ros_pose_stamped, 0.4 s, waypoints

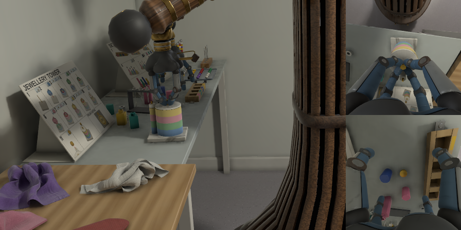R 495 -565 60, 0 0 -100, -57 82 0, 195, tips 0 -108 179, 108 0 179, 0 108 179, -108 0 179. L 431 30 136, 0 0 -100, -75 66 0, 8, tips 0 14 177, 15 0 177, 1 -14 177, -13 0 177. Base. Camera 173 1620 566, 14 -95 -29, -99 -12 -9
right_pose: {position: {x: 0.4948, y: -0.5654, z: 0.0604}, orientation: {x: 0.299, y: -0.954, z: 0.000, w: 0.001}}
right_gripper: {position: 0.1954}
right_thumb: {thumb_x: 0.0000, thumb_y: -0.1079, thumb_z: 0.1788}
right_index: {index_x: 0.1081, index_y: 0.0001, index_z: 0.1789}
right_middle: {middle_x: -0.0001, middle_y: 0.1080, middle_z: 0.1792}
right_ring: {ring_x: -0.1082, ring_y: 0.0001, ring_z: 0.1788}
left_pose: {position: {x: 0.4311, y: 0.0296, z: 0.1364}, orientation: {x: -0.411, y: 0.912, z: 0.001, w: 0.002}}
left_gripper: {position: 0.0083}
left_thumb: {thumb_x: 0.0000, thumb_y: 0.0137, thumb_z: 0.1769}
left_index: {index_x: 0.0147, index_y: 0.0000, index_z: 0.1769}
left_middle: {middle_x: 0.0006, middle_y: -0.0142, middle_z: 0.1769}
left_ring: {ring_x: -0.0132, ring_y: -0.0004, ring_z: 0.1770}
base: {forward: 0.0000, left: 0.0000, turn_left: 0.000}

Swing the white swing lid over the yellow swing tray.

right_pose: {position: {x: 0.4946, y: -0.5658, z: 0.0560}, orientation: {x: 0.299, y: -0.954, z: 0.000, w: 0.001}}
right_gripper: {position: 0.1635}
right_thumb: {thumb_x: 0.0000, thumb_y: -0.0939, thumb_z: 0.1789}
right_index: {index_x: 0.0866, index_y: 0.0001, index_z: 0.1790}
right_middle: {middle_x: -0.0001, middle_y: 0.0881, middle_z: 0.1794}
right_ring: {ring_x: -0.0868, ring_y: 0.0001, ring_z: 0.1788}
left_pose: {position: {x: 0.4304, y: 0.0296, z: 0.1364}, orientation: {x: -0.411, y: 0.912, z: 0.001, w: 0.000}}
left_gripper: {position: 0.0000}
left_thumb: {thumb_x: 0.0000, thumb_y: -0.0092, thumb_z: 0.1610}
left_index: {index_x: -0.0174, index_y: 0.0001, index_z: 0.1535}
left_middle: {middle_x: 0.0000, middle_y: 0.0181, middle_z: 0.1535}
left_ring: {ring_x: 0.0198, ring_y: 0.0015, ring_z: 0.1531}
